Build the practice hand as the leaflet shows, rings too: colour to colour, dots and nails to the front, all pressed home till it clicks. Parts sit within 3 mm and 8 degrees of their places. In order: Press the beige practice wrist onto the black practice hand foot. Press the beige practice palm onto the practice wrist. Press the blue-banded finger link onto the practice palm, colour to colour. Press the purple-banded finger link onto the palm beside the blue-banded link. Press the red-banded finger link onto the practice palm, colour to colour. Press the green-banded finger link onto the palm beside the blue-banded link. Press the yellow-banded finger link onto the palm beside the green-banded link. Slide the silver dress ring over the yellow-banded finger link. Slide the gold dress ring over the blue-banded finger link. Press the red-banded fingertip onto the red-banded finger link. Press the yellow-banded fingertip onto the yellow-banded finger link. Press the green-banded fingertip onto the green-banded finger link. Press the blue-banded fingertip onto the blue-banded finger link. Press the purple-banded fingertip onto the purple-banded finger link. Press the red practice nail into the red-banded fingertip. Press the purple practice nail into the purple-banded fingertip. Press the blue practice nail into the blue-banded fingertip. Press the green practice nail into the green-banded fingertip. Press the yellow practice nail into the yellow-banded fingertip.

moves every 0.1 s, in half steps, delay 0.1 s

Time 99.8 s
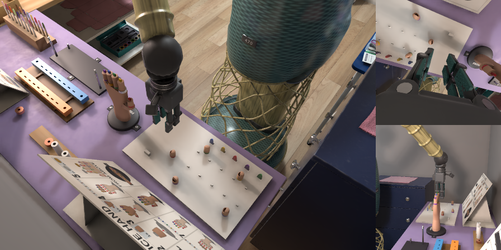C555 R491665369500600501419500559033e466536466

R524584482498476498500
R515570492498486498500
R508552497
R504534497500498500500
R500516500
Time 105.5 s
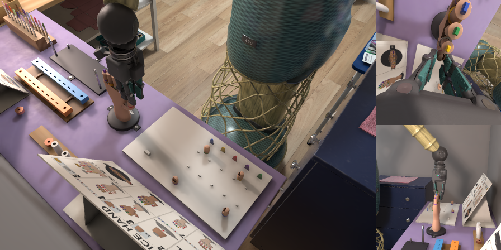C555 R465656386500600500562500578018e489519474

R500510500500498500500
R500510500
R500510500
R502508500
hold
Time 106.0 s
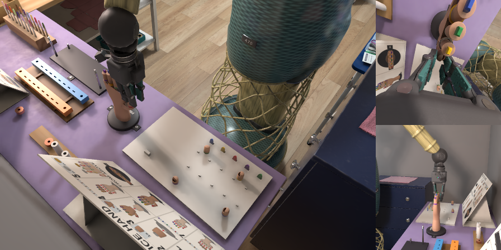C555 R466658386500600500561500579018e489520472

R500502500
hold
hold
R500508500e490504498
R500516500
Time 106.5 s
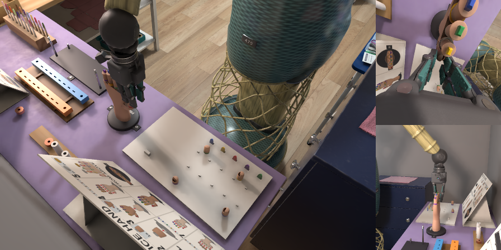C555 R466659386500600500561500579018e489520472

R500518500
R500516500
hold
hold
R500508500
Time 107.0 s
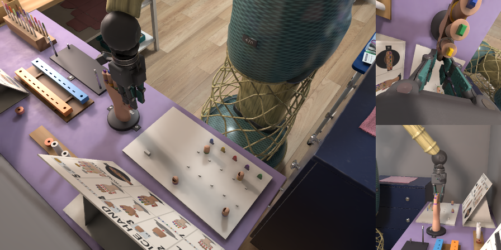C555 R466660386499600500561500579018e488521471

R500500500
R500496500
R500492500
R500492500
hold
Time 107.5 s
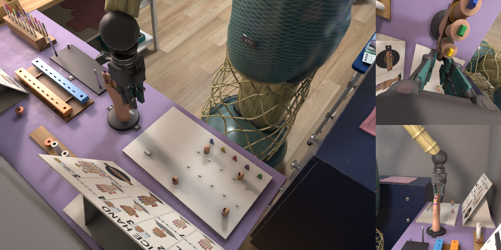C555 R466660386500600500561500579018e488521472

hold
R502498500500500500500
hold
hold
hold
R500500500
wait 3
R502500500500500500512
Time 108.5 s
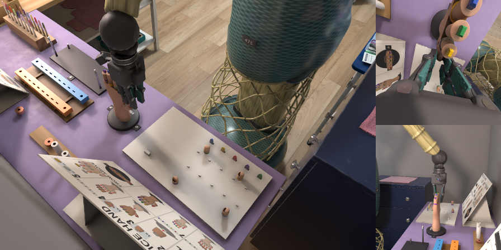C555 R466660386500600500561500579018e487521472

hold
hold
hold
R500496500
R500480500
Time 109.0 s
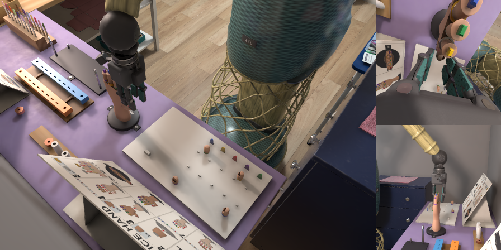C555 R466660386500600500561500579030e487521472

R500466500
R506464497500496500500
R515472492502490500500
R533490479502476500500
R554504468500462500500e492508485
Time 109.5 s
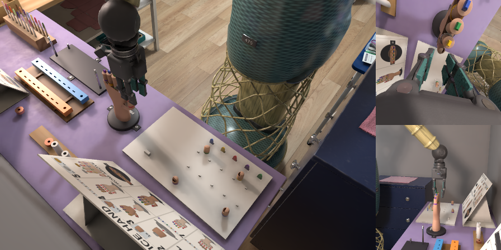C555 R468653385500600500556499583030e489519475

R572516457500448500500e488516473
R584522451500440500500e488520461
R589526446500438500500e489524453
R591528446498436500500e488528449
R589530448498436498500e488532447
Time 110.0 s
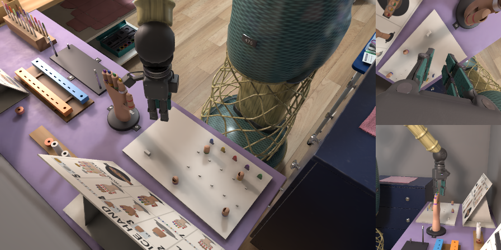C555 R489658372500600501508499600030e487523466

R587530448500436498500e491534443
R587532447500438500500e495538438
R589534446500438500500
R587536448500438498500
R587536448498438498500
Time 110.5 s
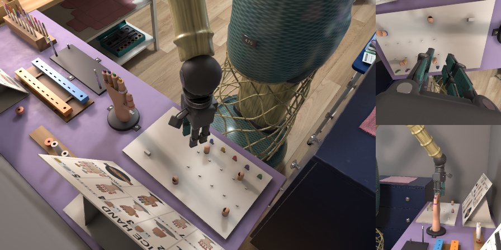C555 R513667358500600501450499587030e487532450

R586538451498438498500e502550433
R586538451500438498500e502556433
R582538451500440500500e508556434
R574538455498446500500e513552439
R561534465498456498500e513546450
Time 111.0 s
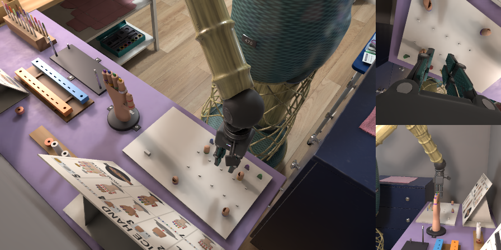C555 R535677345500600501411499546030e489546431

R546530473500468498500e510538460
R530524483500480500500e506526473
R515516490498488500500e504514485
R506508497
hold
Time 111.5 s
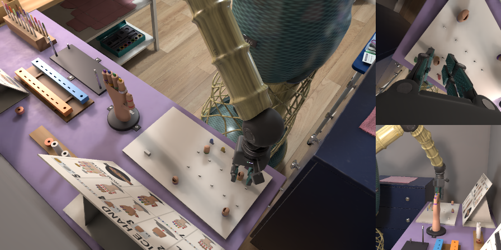C555 R545683339500600501403500524030e492555421

hold
R500500500
hold
R500506500
R500514500
R500526500500502500500
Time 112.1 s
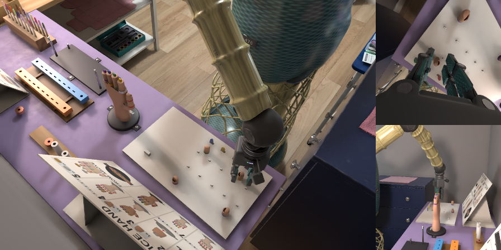C555 R545684339500600500403500524030e492555421

R500536500
R500534500
R500524500
R500514502
hold
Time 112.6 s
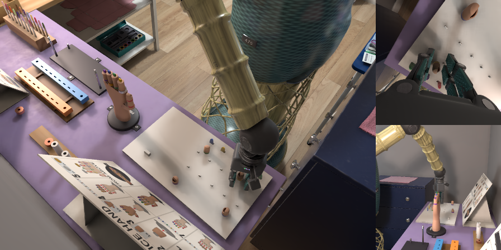C555 R545692339500600500403500525030e493558418

hold
R500498500500500500470
hold
hold
hold
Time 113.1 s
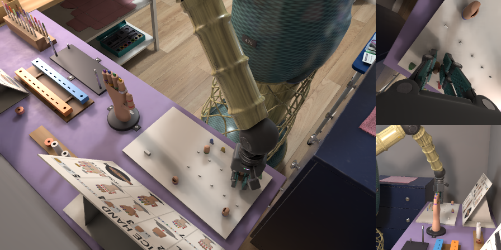C555 R545692340500600500403500525018e494559418

hold
R500492500
R500478500e489494510
R494460503500504500500
R485446510500508500500
R469436521500520500500
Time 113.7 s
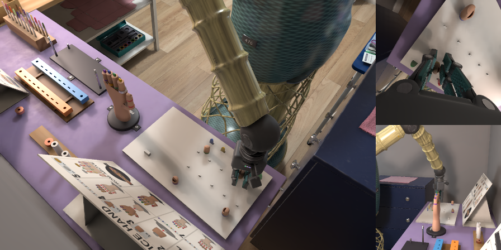C555 R544688340500600500403500526018e492557420

R448432534500534500500e477448560
R434432542502544500500
R424436548502548500500
R420442548502550500500
R419444551500552500500e479450578
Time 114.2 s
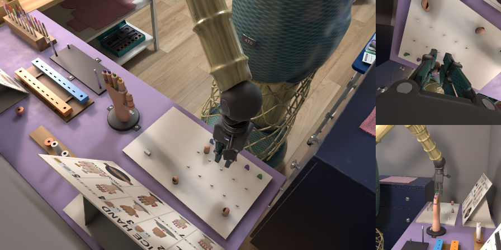C555 R530671349500600500417500555018e487542437

R415448551500554500500e481454578
R413452553502556500500e489456576
R415454553502556500500e495458574
R415456553502556502500e497460573
R413458553502556502500e500464571
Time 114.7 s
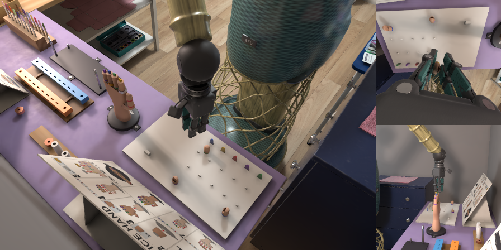C555 R507657363501600500454501589018e483529458

R411460556502556500500e504468568
R411460554500556500500e506470568
R411462554500558502500e509472563
R411464556502558502500e513474557
R411466556502558502500e514476553
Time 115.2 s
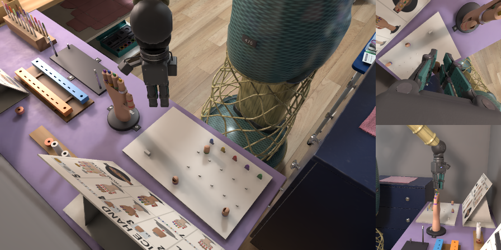C555 R483646377501600499505501600018e483521477

R413468553502556502500
R415472553502554502500
R424478546500548500500e513488532
R437486538500540502500e508492523
R457498527502528502500
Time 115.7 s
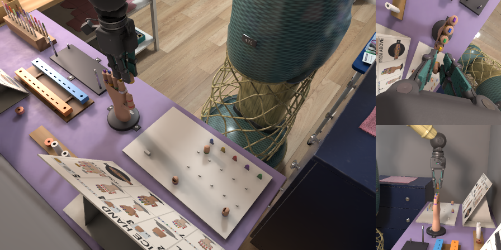C555 R461638392501600500554500584018e486516490

R476508516502516502500
R491510505
R498506500500502500500
hold
hold
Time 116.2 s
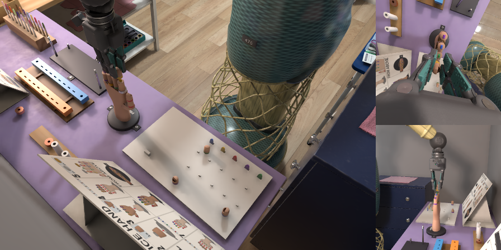C555 R454639396500600500565499576018e486515491

hold
R502502500
R500506500
R500510500
R502510500
R502510500
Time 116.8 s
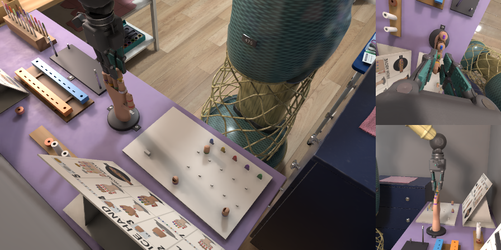C555 R454640396501600500565499576018e486516490

R500508500
R500506500
hold
hold
hold
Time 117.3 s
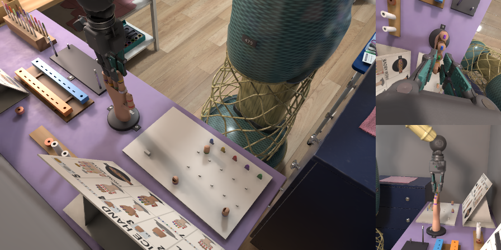C555 R454642395501600500565499576018e486516489

R500508500
R500516500
R500518500
R500520502
R500520502
R500518502
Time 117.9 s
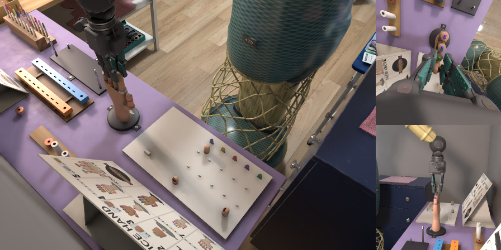C555 R454643395501600499565500576018e485516489

R500512502
R500504502
R500498502
R500496500e498500502
hold
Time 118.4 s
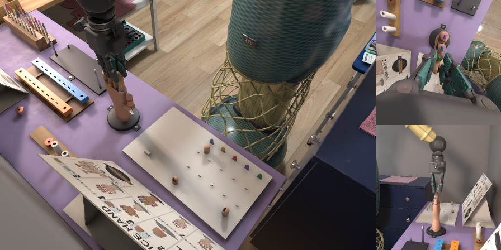C555 R454643395500600500565500576018e486516489

hold
R500496502500500500512
hold
hold
hold
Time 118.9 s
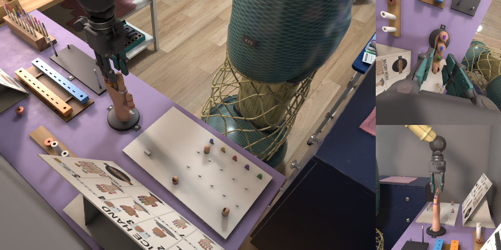C555 R454642396500600500565500576030e485516490

R502498498
R502486498
R502472500
R504458499500498500500
R510452497e511492521
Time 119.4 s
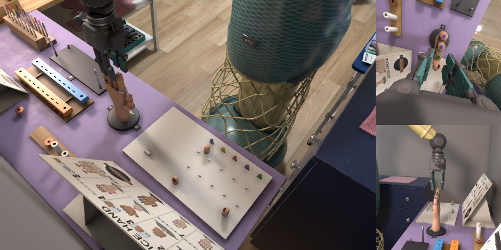C555 R454638395501600500565500576030e487515491

R521460491502494500500e510492513
R536472483502488500500e512494502
R556492471500482500500e514496488
R575508462500476500500e515500476
R585524459500474500500e513502464
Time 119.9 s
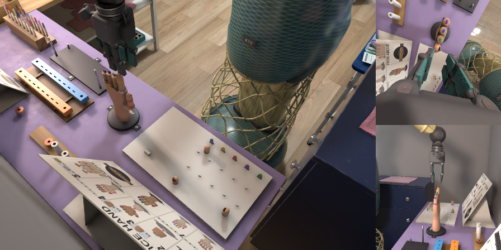C555 R464631391500600500556500583030e490513492

R587536457500472500500e510506456
R587546459500472500500e509510450
R585552459500474498500e508512446
R581554460498476498500e510514442
R579560462498476498500e509518438
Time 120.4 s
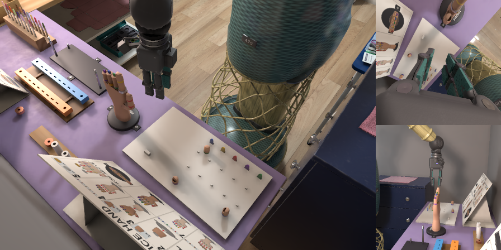C555 R487642380500600501534499594030e494515479

R578566464500476498500e508522434
R574570465500476500500e510526430
R570574465500478500500
R566578470498480498500
R557580473498482498500
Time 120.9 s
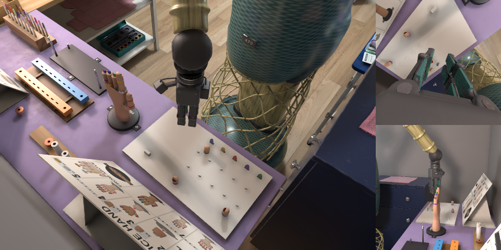C555 R507661370500600501513499599030e498521460

R545582479500486498500
R534574483500490500500e507536438
R521562489498494500500e503530453
R510544497e503520469
R504530501e503514481
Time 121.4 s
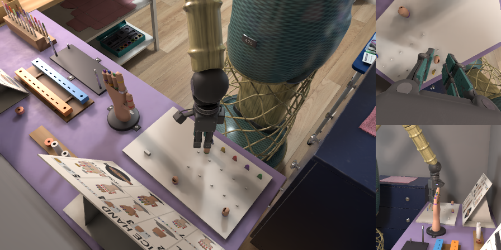C555 R517680365500600501503499600030e502530443

R502514500e501506492
R500504500500498500500e500502498
hold
hold
R500508500500498500500
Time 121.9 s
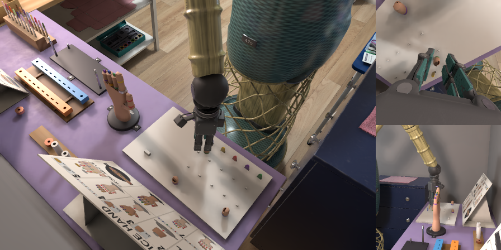C555 R517683366500600500502500600030e502532440

R500518498500494500500
R500530498
R500536500
R500532500
R500522500
